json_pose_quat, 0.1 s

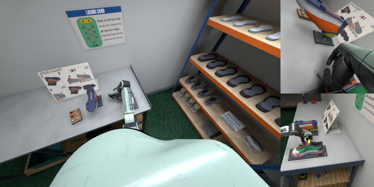R 654 -66 34, 0 0 -100, 72 69 0, 4, tips 21 39 129, 24 73 131, 8 52 86, -13 49 77. Base. Camera 94 -35 822, 51 -28 -81, -48 -88 0
{"arm": {"position": [0.654, -0.066, 0.034], "rotation": [0.000, 0.391, 0.920, 0.000], "gripper": 0.004, "thumb": [0.021, 0.039, 0.129], "index": [0.024, 0.073, 0.131], "middle": [0.008, 0.052, 0.086], "ring": [-0.013, 0.049, 0.077]}, "base": [0.000, 0.000, 0.000]}

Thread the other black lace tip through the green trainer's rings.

{"arm": {"position": [0.649, -0.074, 0.040], "rotation": [0.000, 0.485, 0.875, 0.000], "thumb": [0.022, 0.040, 0.129], "index": [0.024, 0.074, 0.131], "middle": [0.008, 0.052, 0.090], "ring": [-0.013, 0.049, 0.079]}}
